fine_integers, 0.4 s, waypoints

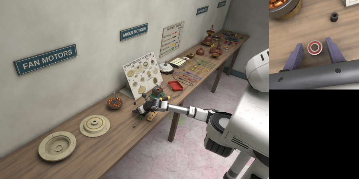R 824 -209 24, 74 -6 -67, -8 -100 0, 50. Base. Camera 235 627 919, 49 -66 -57, -78 -62 5
82435,-20878,2409,28389,-1110,12635,5045,0,0,0

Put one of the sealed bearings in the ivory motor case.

82462,-20890,2341,28355,-1198,12624,1045,0,0,0
